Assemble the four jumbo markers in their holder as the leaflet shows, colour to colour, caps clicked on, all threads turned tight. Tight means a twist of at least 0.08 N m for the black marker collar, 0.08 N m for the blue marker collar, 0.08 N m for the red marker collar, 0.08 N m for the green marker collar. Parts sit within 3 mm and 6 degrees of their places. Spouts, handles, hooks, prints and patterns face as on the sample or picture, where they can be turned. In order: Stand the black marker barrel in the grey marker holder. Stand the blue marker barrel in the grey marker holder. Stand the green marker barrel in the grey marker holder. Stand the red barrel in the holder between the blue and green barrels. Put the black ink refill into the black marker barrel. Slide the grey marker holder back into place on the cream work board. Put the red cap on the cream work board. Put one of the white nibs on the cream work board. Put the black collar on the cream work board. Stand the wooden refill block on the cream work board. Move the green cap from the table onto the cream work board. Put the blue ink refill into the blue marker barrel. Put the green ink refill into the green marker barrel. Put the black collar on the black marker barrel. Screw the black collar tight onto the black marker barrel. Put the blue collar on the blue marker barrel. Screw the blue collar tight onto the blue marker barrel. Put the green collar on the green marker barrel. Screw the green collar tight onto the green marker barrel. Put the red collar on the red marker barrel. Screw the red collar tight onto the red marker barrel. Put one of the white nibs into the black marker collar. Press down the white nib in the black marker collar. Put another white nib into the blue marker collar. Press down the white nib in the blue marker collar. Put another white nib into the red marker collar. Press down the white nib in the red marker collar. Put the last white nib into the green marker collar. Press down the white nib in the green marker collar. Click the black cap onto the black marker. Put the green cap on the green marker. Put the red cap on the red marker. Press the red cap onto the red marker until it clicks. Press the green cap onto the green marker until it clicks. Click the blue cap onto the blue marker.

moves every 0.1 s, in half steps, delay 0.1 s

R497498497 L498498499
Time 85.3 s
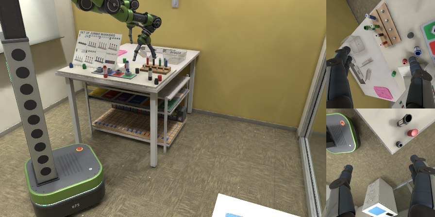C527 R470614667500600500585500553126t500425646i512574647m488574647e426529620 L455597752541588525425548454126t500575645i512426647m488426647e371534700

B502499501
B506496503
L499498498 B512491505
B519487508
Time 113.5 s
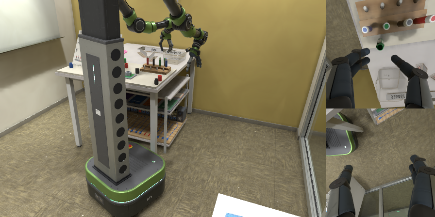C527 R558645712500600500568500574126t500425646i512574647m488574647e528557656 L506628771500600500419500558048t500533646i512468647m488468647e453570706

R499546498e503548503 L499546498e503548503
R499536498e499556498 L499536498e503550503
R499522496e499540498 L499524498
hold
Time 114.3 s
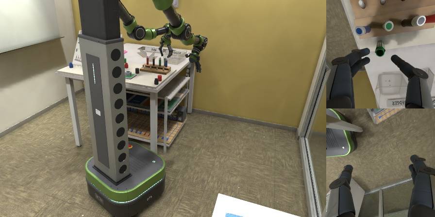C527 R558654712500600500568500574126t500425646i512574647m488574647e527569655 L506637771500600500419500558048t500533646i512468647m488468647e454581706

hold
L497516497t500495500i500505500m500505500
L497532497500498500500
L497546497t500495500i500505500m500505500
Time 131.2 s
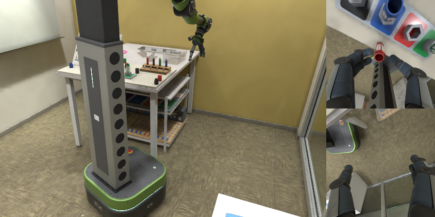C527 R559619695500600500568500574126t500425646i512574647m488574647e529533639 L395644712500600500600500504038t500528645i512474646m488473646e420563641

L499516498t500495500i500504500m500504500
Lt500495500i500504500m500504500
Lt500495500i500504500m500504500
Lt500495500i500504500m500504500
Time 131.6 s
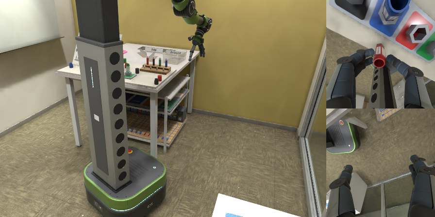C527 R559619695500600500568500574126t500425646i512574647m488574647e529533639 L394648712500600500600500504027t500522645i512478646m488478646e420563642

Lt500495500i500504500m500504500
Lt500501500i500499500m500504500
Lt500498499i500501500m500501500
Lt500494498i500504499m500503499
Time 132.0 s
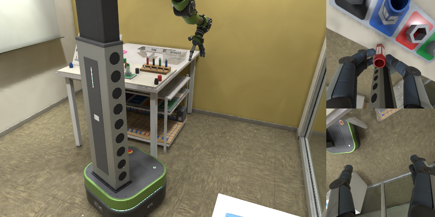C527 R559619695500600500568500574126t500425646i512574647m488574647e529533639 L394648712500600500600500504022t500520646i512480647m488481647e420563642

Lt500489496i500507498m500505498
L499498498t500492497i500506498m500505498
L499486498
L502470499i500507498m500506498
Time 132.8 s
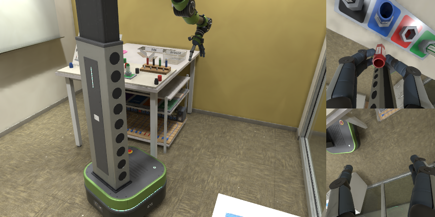C527 R559619695500600500568500574126t500425646i512574647m488574647e529533639 L398640714499600500600501501020t500517645i512480646m488481646e420563640

L591462558501516502500t500492498
L589478559501516502500t500491497m500507498
L570500545500514500500t500490496i500509497m500508497
L550514530500512500500m500508498
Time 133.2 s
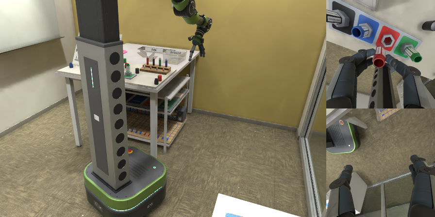C527 R559619695500600500568500574126t500425646i512574647m488574647e529533639 L412634723497600500600503492019t500517645i512480647m488481646e415563641

L527516515
Lt500491497
hold
L499500498502500499500
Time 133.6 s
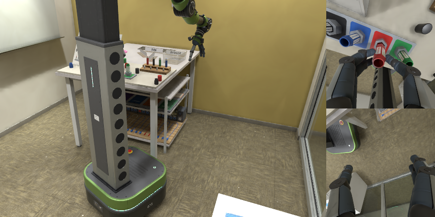C527 R559619696500600500568500574126t500425646i512574647m488574647e529533639 L417636726497600500599503488019t500517645i512480647m488481646e413564644

hold
hold
L499504498502500501500
L499508496504500501500
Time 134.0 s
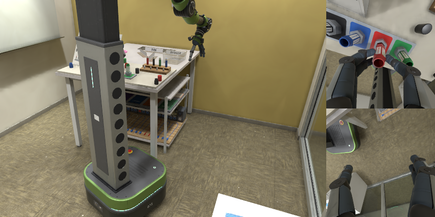C527 R559619695500600500568500574126t500425646i512574647m488574647e529533639 L417637726497600500599503488019t500517645i512481647m488482646e414564644

L499510496
L499510496
L499512496
L499516498
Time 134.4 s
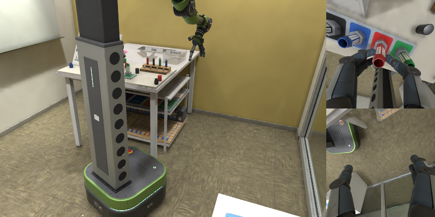C527 R559619695500600500568500574126t500425646i512574647m488574647e529533639 L417638726497600502599503488019t500517645i512481647m488482646e414564644

L499522498
L499528498
L499532498
L499528498
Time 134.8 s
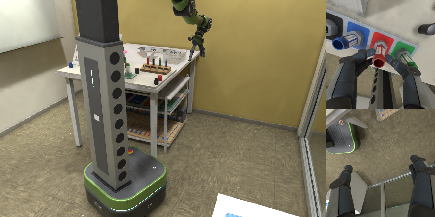C527 R559619695500600500568500574126t500425646i512574647m488574647e529533639 L417642726497600502599503488019t500517645i512481647m488482646e414564644

L499520498
hold
hold
hold
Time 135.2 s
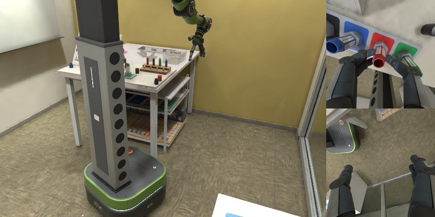C527 R559619695500600500568500574126t500425646i512574647m488574647e529533639 L417646726497600502599503488019t500517645i512481646m488482646e413564645

L499500498t500493498i500507498m500506498
L499496498t500498499i500502499m500502499
L499482498t500501500i500499500m500499500
L499466498t500502500i500498500m500498500
L502448499500498500500t500503500i500497500m500497500
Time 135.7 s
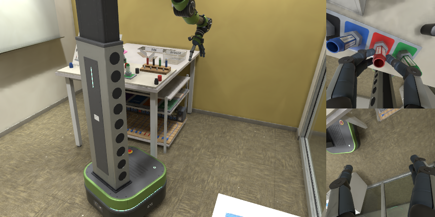C527 R559619695500600500568500574126t500425646i512574647m488574647e529533639 L417644726497600502599503488022t500519645i512479647m488481646e413564645

L507440502500494500500t500504500i500496500m500496500
L531440516500486500500t500506500i500495500m500495500
L559444534500478500500t500506500i500497500
L587454551499474498500
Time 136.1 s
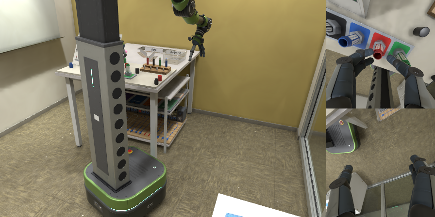C527 R559619695500600500568500574126t500425646i512574647m488574647e529533639 L419635728497600502600504493031t500523645i512475647m488476646e413564643

L604464561499474498500
L614474566499476496500
L616480568499476496500
L617486570501476496500
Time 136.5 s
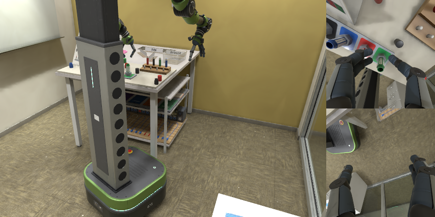C527 R559619695500600500568500574126t500425646i512574647m488574647e529533639 L436630738497600501600503507035t500527645i512475647m488475647e412564649

L616490568501478498500
L616492568501478498500
L618494567501478498500
L616498568501476498500
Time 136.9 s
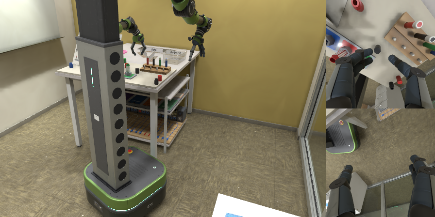C527 R559619696500600500568500574126t500425646i512574647m488574647e529534639 L455628749497600500598502520035t500527645i512475647m488475647e414564661

L616502568501476496500
L611508565501476496500
L601512559501476498500
L576520543501478498500
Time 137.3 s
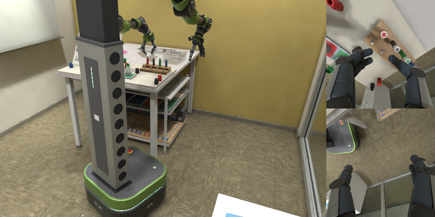C527 R559619696500600500568500574126t500425646i512574647m488574647e529534639 L475629760499600499594501533035t500527645i512475647m488475647e421561675

L551522527501480498500
L526518512
hold
L502500499502498499500
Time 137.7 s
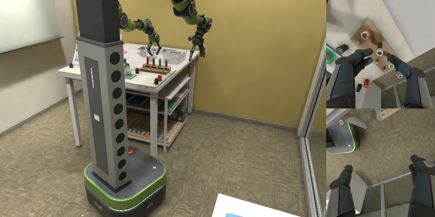C527 R560619696500600500568500574126t500425646i512574647m488574647e529534639 L483633765500600499590501543035t500527645i512475647m488475647e427559682

hold
hold
hold
L499510498t500496500i500505500m500505500
L499520498
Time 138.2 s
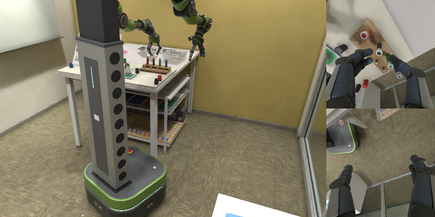C527 R559619695500600500568500574126t500425646i512574647m488574647e529534639 L483633765500600500590500543035t500527645i512475647m488475647e427559683

L499528498t500496500i500505500
L499530498t500496500i500505500m500505500
L499526498t500496500i500505500m500505500
L499518498t500496500i500505500m500505500
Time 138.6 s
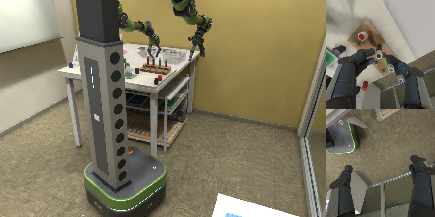C527 R559619696500600500568500574126t500425646i512574647m488574647e529534639 L483637765500600500590500543026t500522645i512480647m488480647e428558684

Lt500496500i500505500m500505500
Lt500496500i500505500m500505500
Lt500496500i500505500m500505500
Lt500496500i500505500m500505500
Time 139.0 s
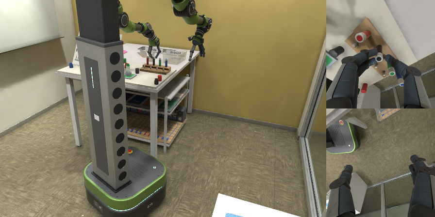C527 R559619696500600500568500574126t500425646i512574647m488574647e529534639 L483640765500600500590500543015t500518645i512485647m488485647e428558684

Lt500496500i500505500m500505500
Lt500501500i500506500m500505500
Lt500498499i500502499m500502499
L499496498t500495498i500504498m500503498
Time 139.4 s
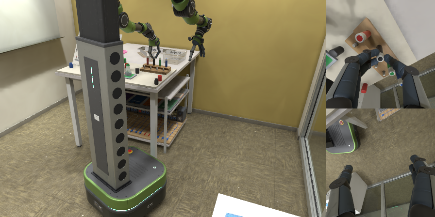C527 R559619695500600500568500574126t500425646i512574647m488574647e529534639 L483640765500600500590500543009t500515646i512489647m488489647e428558684

L499482498t500490496i500504497m500504497
L499462498
L499442496i500506497m500506498
L495426495
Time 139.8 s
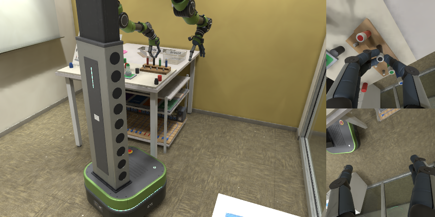C527 R559619696500600500568500574126t500425646i512574647m488574647e529534639 L483637765500600500590500543007t500514644i512490646m488490646e428558684

L481408493t500493498
L462392490
L435390483
L409400477
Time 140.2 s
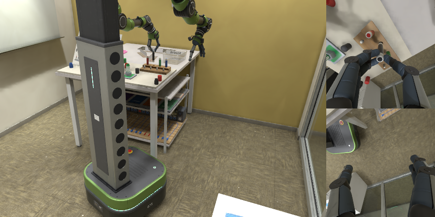C527 R560619696500600500568500574126t500425646i512574647m488574647e529534639 L481624765500600500590500543007t500514645i512490646m488490646e425560680

L388418471499498502500
L376432470
L369448468
L364460467
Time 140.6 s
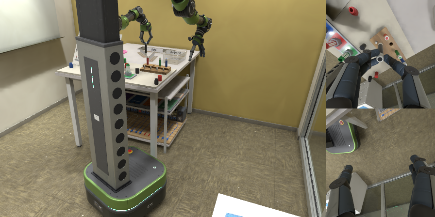C527 R559619695500600500568500574126t500425646i512574647m488574647e529534639 L465609761500600500590500544007t500514645i512490646m488490646e419562672

L362470465
L360478466499502502500
L359484464
L358490466
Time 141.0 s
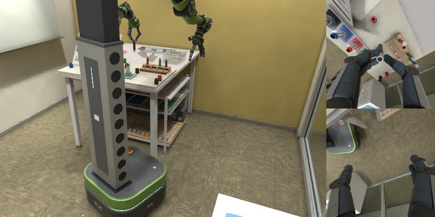C527 R559619695500600500568500574126t500425646i512574647m488574647e529534639 L442603756499600500590500544007t500514645i512490646m488490646e414564664

L357496465499500502500
L357502465
L359506464
L360512466499500502500
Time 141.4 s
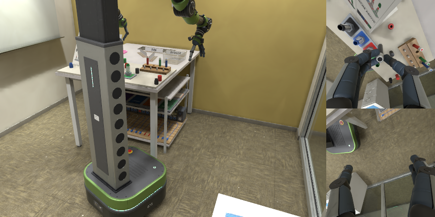C527 R559619695500600500568500574126t500425646i512574647m488574647e529534639 L419602751499600500590501543007t500514645i512490646m488490647e411564660

L360518466
L362524465
L369532468499500502500
L380540471
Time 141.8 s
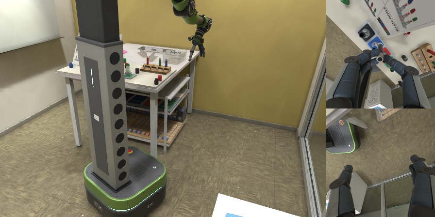C527 R559619695500600500568500574126t500425646i512574647m488574647e529533639 L396605747498600499590502543007t500514645i512490646m488490647e410564659

L409546477
L441546483499500502500
L471532491
L488516495
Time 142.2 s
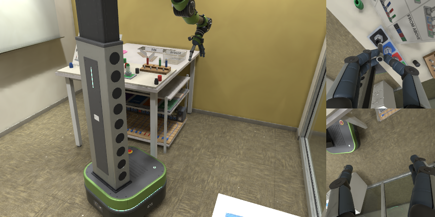C527 R559619696500600500568500574126t500425646i512574647m488574647e529533639 L379612743498600499590502543007t500514645i512490646m488490647e408564662

hold
L499500496501500502500
hold
hold
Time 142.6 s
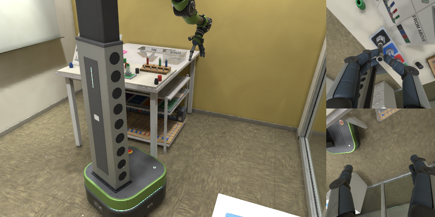C527 R559619696500600500568500574126t500425646i512574647m488574647e529533639 L378614743497600498590503543007t500514645i512490646m488490647e407564662

L497502497501500498500
L495508497500500494500
L495514497
L497518497
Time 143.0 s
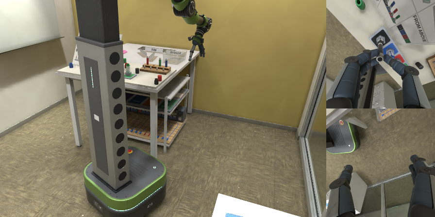C527 R559619696500600500568500574126t500425646i512574647m488574647e529533639 L377615743499600499590502543007t500514645i512490646m488490647e407564662

L499530496
L501544496
L501562496
L501574496
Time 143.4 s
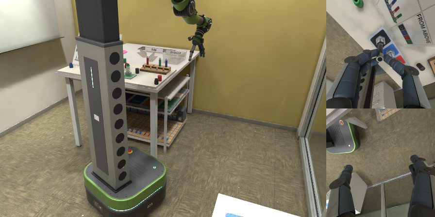C527 R559619696500600500568500574126t500425646i512574647m488574647e529533639 L377621743500600498590501543007t500514645i512490646m488490647e407564662

L499578498
L499572498
L499556498
L501538498i500506498m500507497
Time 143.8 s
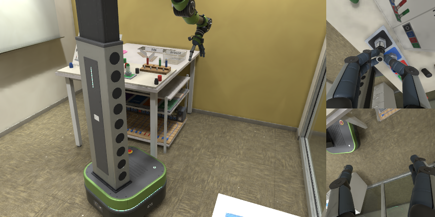C527 R559619696500600500568500574126t500425646i512574647m488574647e529533639 L377634743500600498590501543007t500514645i512490646m488490647e406564663

L501520498
hold
hold
hold
Lt500495498i500504499m500505498
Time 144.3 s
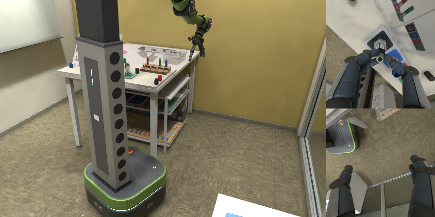C527 R559619695500600500568500574126t500425646i512574647m488574647e529533639 L377637743499600498590501543007t500514645i512490646m488490646e406563664

L499496498t500498499i500501499m500502499
L499482498t500501500i500499500m500499500
L506466498t500502500i500498500m500498500
L532458502t500503500i500497500m500497500
L565460503t500504500i500496500m500496500
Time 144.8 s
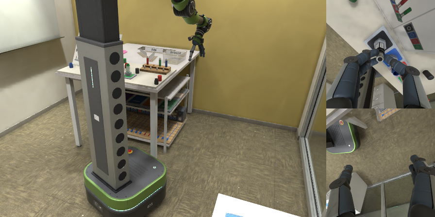C527 R559619696500600500568500574126t500425646i512574647m488574647e529533639 L377634743500600498590501543011t500516645i512488646m488488647e406564664

L602468507t500509500i500488500m500488500
L627474511t500507500
L650480511501500498500t500504500m500494498
L660484508i500516496m500497499
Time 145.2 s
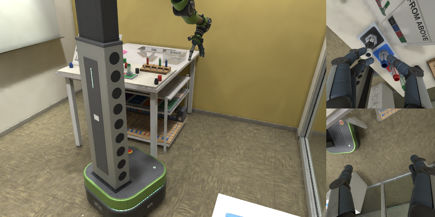C527 R559619696500600500568500574126t500425646i512574647m488574647e529533639 L391630745498600499590502543039t500523645i512457649m488477647e410564659

L662488507i500526495m500501500
L660490508i500531494
L660492510i500535493
L658494510i500536492
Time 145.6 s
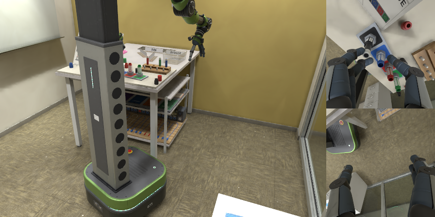C527 R559619695500600500568500574126t500425646i512574647m488574647e529533639 L416628747498600499590502543038t500523645i512458648m488477646e412564654

L657494513i500537491
L658496510i500536490
L658496510i500535489m500496501
L660496508i500534489m500493502
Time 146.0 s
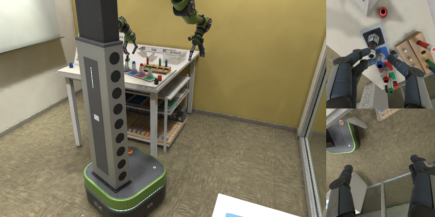C527 R559619696500600500568500574126t500425646i512574647m488574647e529533639 L441628749498600499590502543029t500523645i512471647m488483645e412564656

L660496508i500531488m500491502
L660498508i500530488m500490502
L660500508i500529488m500488503
L660502508m500486503
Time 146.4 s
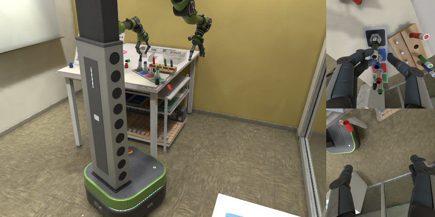C527 R559619696500600500568500574126t500425646i512574647m488574647e529534639 L465628752498600500590502543026t500523645i512477647m488484645e415564663

L660504508i500528488m500485503
L659508506m500485504
L654514503501498496500m500485504
L646518501i500520491m500496501
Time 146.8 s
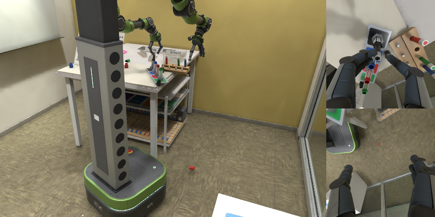C527 R559619696500600500568500574126t500425646i512574647m488574647e529534639 L489629754498600500590502543025t500523645i512490642m488472648e425561674

L615518504i500508497m500505499
L583522500i500503499m500508498
L549520497t500499501i500499502
Li500488506m500504499
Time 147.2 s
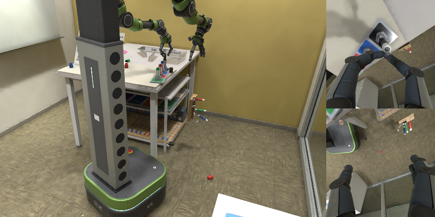C527 R560619695500600500568500573126t500425646i512574647m488574647e529534639 L507632755500600500590500543020t500524645i512499638m488475647e436557682

Li500481507
Li500482506
Li500488503
hold
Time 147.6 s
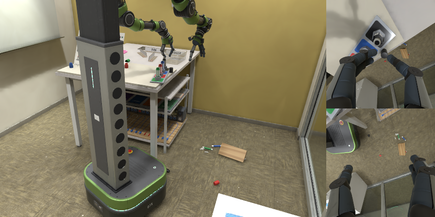C527 R560619695500600500568500573126t500425646i512574647m488574647e529534639 L509633755500600500590500543027t500523646i512482646m488477647e438556683

hold
Lt500500499
hold
hold
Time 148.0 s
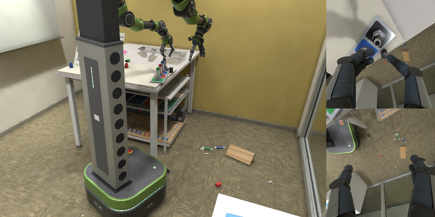C527 R560619695500600500568500574126t500425646i512574647m488574647e529534639 L509633755500600500590500544028t500523646i512478646m488477647e438556683

hold
hold
hold
hold
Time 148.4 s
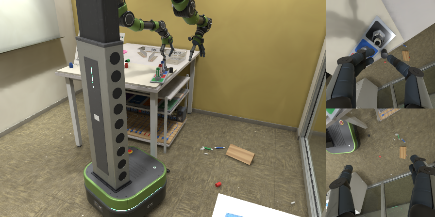C527 R560619696500600500568500574126t500425646i512574647m488574647e529534639 L509633755500600500590500544029t500523645i512478646m488477647e438556683

hold
hold
hold
hold
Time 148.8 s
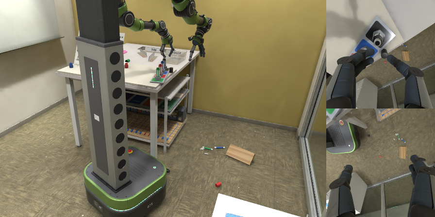C527 R560619695500600500568500574126t500425646i512574647m488574647e529534639 L509633755500600500590500544029t500523645i512478646m488477647e438556683

hold
L499486498500504500500t500509500i500490500m500492500
L499476496500510500500t500517500i500483500m500484500
L495474491500520500500
L491478484500532500500t500510500
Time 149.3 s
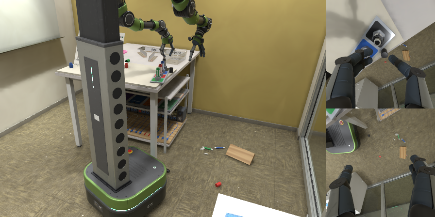C527 R560619696500600500568500574126t500425646i512574647m488574647e529534639 L509631755500600500591500542042t500530645i512471646m488471647e437556683

L487484477500540500500
L486488471500546500500
L482494465500548500500
L481496462500550500500
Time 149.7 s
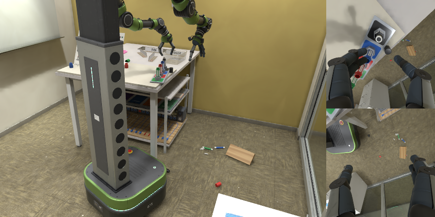C527 R560619695500600500568500574126t500425646i512574647m488574647e529534639 L507629752500600500597500523061t500540645i512462646m488462647e435557682

L479502460500550500500
L479502460500550500500
L479506460498548501500
L479510462498548501500
